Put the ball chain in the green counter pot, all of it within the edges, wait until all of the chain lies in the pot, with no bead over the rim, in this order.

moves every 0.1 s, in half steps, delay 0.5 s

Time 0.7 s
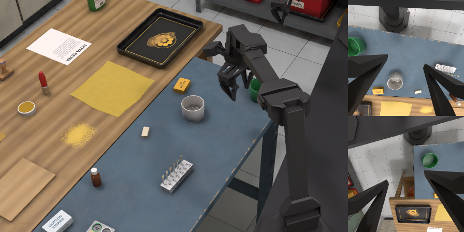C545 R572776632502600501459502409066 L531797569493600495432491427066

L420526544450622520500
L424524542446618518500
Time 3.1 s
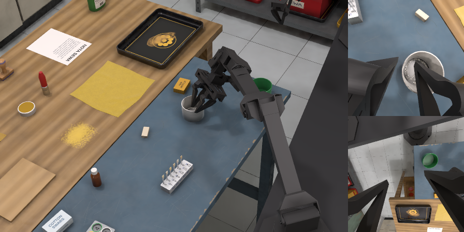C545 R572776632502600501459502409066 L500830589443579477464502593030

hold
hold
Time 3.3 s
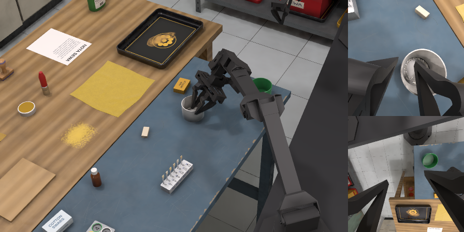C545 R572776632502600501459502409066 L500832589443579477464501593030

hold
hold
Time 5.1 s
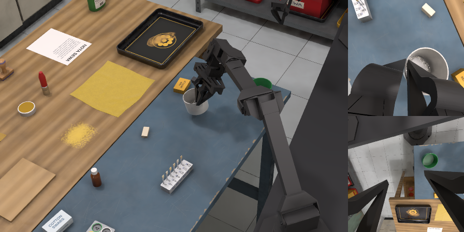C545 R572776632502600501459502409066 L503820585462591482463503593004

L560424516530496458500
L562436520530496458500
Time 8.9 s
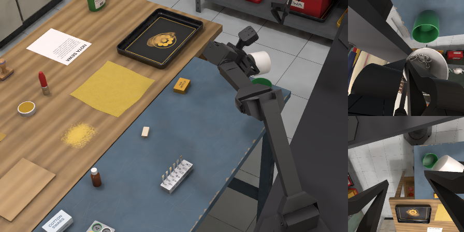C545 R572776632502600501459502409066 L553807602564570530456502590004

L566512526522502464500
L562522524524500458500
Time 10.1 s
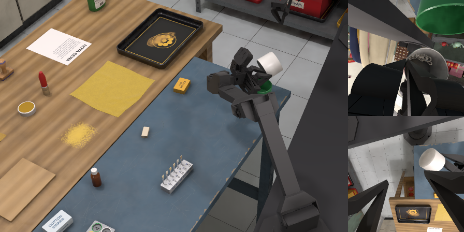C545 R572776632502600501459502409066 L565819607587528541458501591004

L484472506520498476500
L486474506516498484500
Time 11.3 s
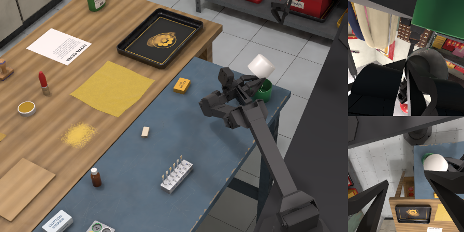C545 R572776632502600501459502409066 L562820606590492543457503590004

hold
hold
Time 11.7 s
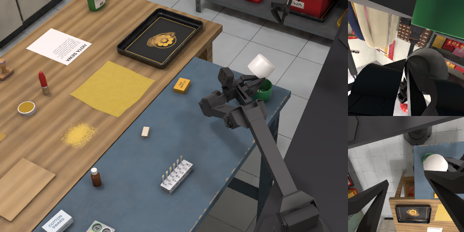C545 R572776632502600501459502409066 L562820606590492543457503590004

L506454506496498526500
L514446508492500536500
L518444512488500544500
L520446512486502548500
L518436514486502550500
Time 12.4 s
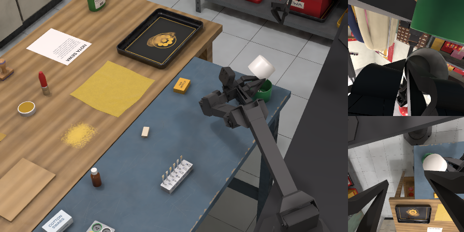C545 R572776632502600501459502409066 L562820606590501544456504590004

L492406510490502550500
L480410500492502552500
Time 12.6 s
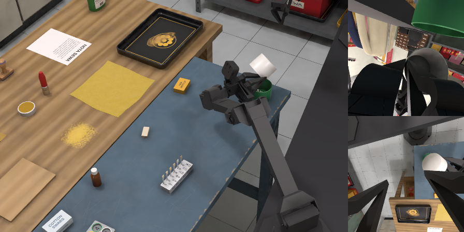C545 R572776632502600501459502409066 L562819607589510544456504590004

L466416490492502552500
L444424480492504550500
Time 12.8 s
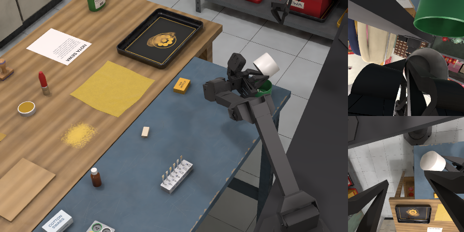C545 R572776632502600501459502409066 L564819607588524542456505590004

L420428470492504548500
L398430458490504548500
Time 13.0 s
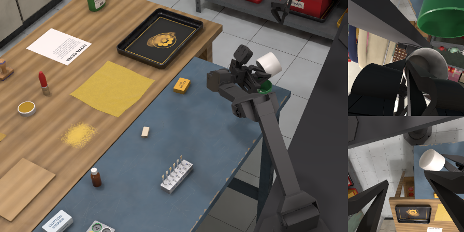C545 R572776632502600501459502409066 L565817607584538539456507589004

L380428450490502548500
L376426446488502550500
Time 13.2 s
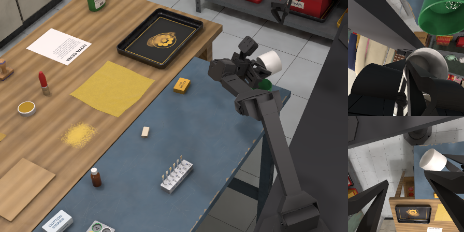C545 R572776632502600501459502409066 L564814607579551535456507589004

L384428448488502550500
L398432450488504550500
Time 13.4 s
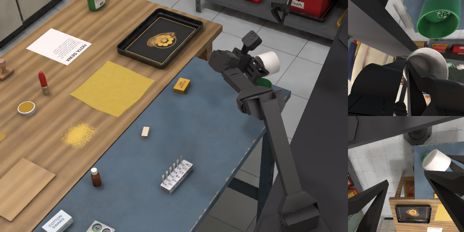C545 R572776632502600501459502409066 L560812604570565530457506590004

L408436456488504552500
L414448462488504552500
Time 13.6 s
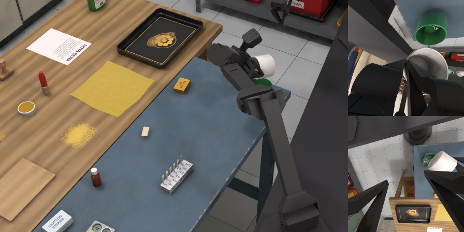C545 R572776632502600501459502409066 L555811602564573525458506590004

L418458468490504552500
L422468476490504552500
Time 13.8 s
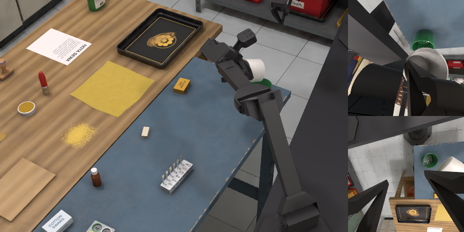C545 R572776632502600501459502409066 L545809597555581520458506591004

L426470482490506552500
L428472490488508552500
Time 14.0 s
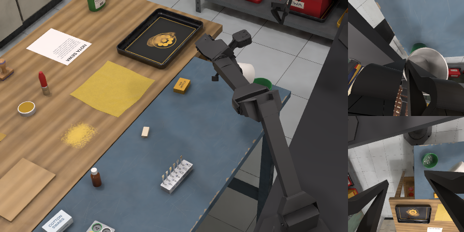C545 R572776632502600501459502409066 L535808591541590512459507591004

L428482498488508552500
L428506506486508550500
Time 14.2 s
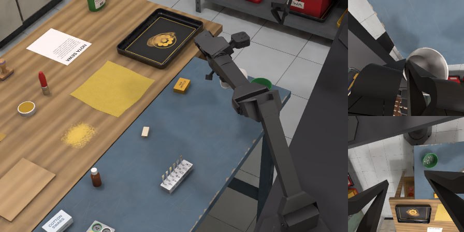C545 R572776632502600501459502409066 L530807589532594507459507591004

L430522514484508550500
L438536522484508550500
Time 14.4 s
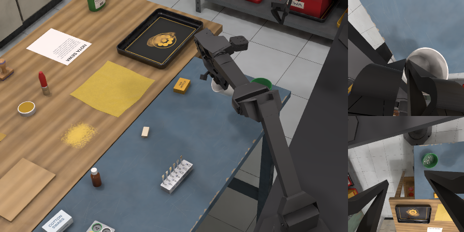C545 R572776632502600501459502409066 L524808586520598502459507591004

L448546528484508552500
L462552536486508552500
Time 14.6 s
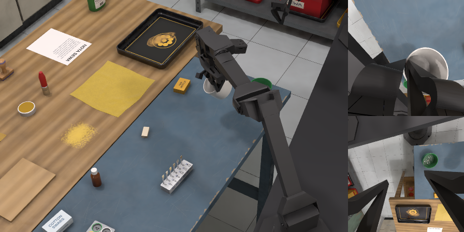C545 R572776632502600501459502409066 L518807584506600497460505591004

L472554540488508552500
L482550540490506544500
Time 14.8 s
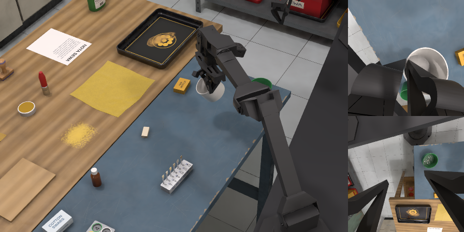C545 R572776632502600501459502409066 L511809583490599490461505592004

L488540534494504536500
L492524524
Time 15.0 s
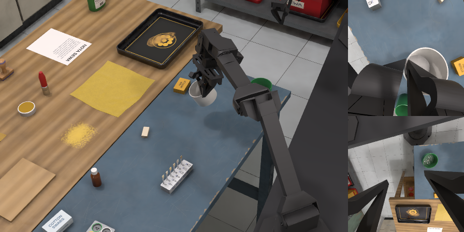C545 R572776632502600501459502409066 L505814584477596484462506592004

L492508514
L494494510506500508500
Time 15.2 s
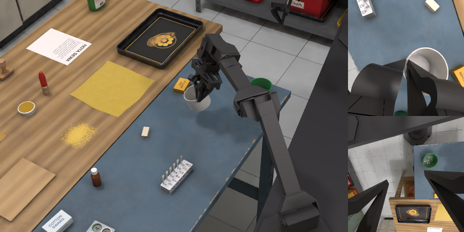C545 R572776632502600501459502409066 L502821586464591479463506593004

hold
hold
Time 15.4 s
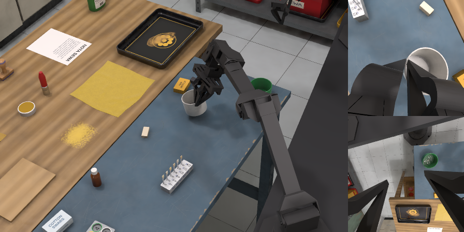C545 R572776632502600501459502409066 L501827588454585476464506593004

hold
L500490502502500500526
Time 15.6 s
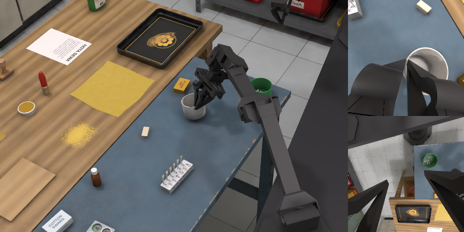C545 R572776632502600501459502409066 L501830590449582475464506593004

hold
hold
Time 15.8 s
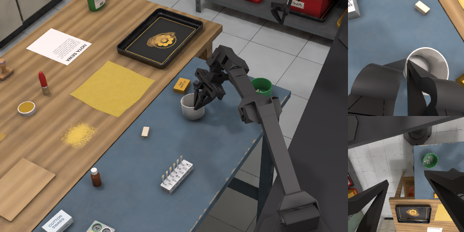C545 R572776632502600501459502409066 L500831590447582476464504593004

hold
L498484502
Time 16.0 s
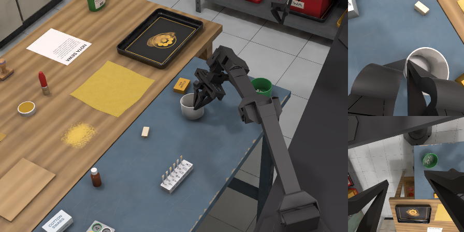C545 R572776632502600501459502409066 L500831590447581476464504593004

L496468504
L496448504
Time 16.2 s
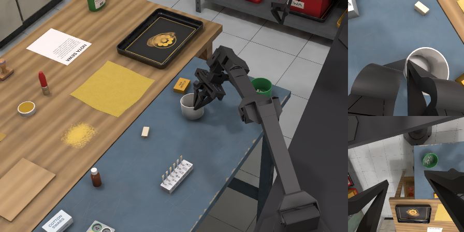C545 R572776632502600501459502409066 L500831590447582476464504593022

L496416504
L494392500
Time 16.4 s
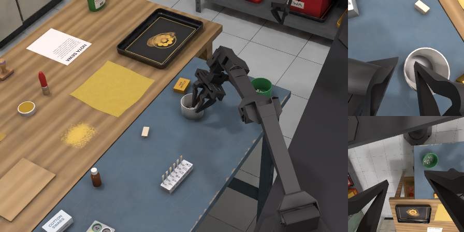C545 R572776632502600501459502409066 L501831590447582476464504593030

L494384484
L492378462508500504500
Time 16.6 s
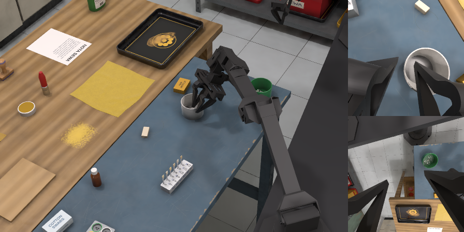C545 R572776632502600501459502409066 L501831590447582476464504593030

L492376438
L492390416
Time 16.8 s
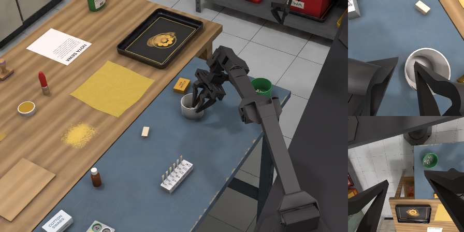C545 R572776632502600501459502409066 L501830590448582475464505593030

L496406404
L498418402
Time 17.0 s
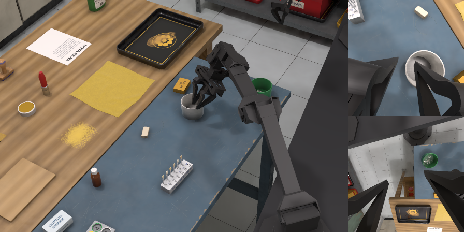C545 R572776632502600501459502409066 L501826590448581474464507593030

L500430420
L500442442
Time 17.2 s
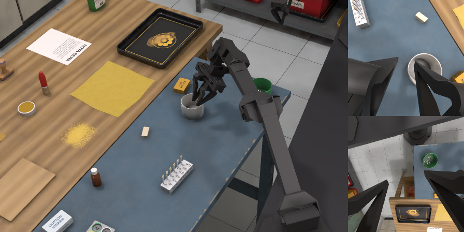C545 R572776632502600501459502409066 L501820588448581474465507593030

L498454466
L498462482
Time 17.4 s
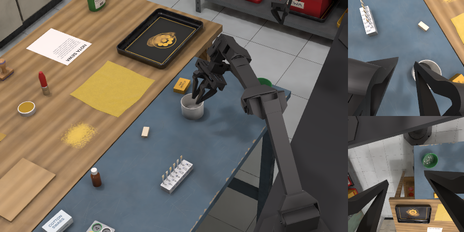C545 R572776632502600501459502409066 L501813582448581475465507593030

L496466492
hold
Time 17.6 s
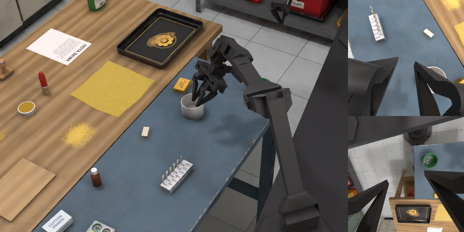C545 R572776632502600501459502409066 L502808573448581475465506593030

hold
hold
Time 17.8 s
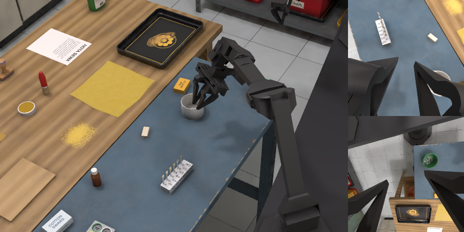C545 R572776632502600501459502409066 L502806568448581475465506593030

hold
hold
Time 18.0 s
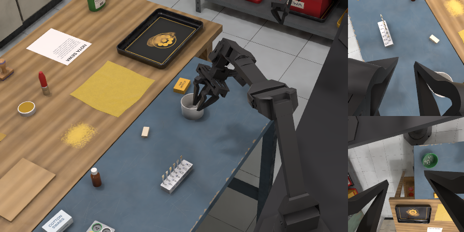C545 R572776632502600501459502409066 L502806567448581475465507593030

hold
hold
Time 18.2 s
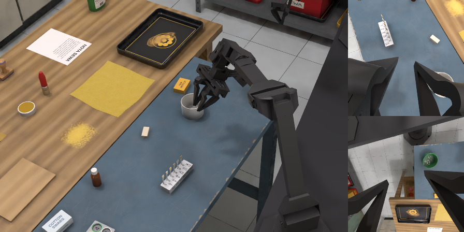C545 R572776632502600501459502409066 L502806567448581475465507593030

hold
hold
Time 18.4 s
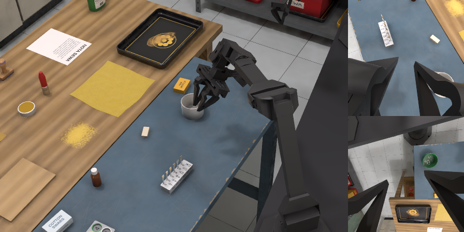C545 R572776632502600501459502409066 L502806567448581475465507593030

hold
hold
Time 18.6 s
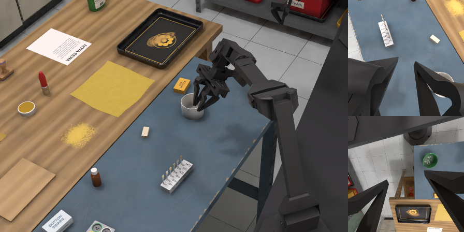C545 R572776632502600501459502409066 L502806567448581475465507593030

hold
hold
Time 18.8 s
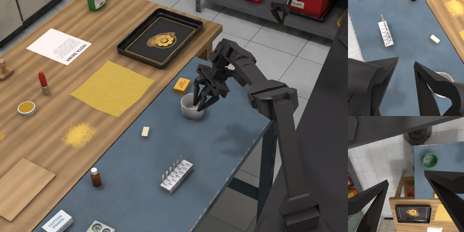C545 R572776632502600501459502409066 L502806567448581475465507593030

done
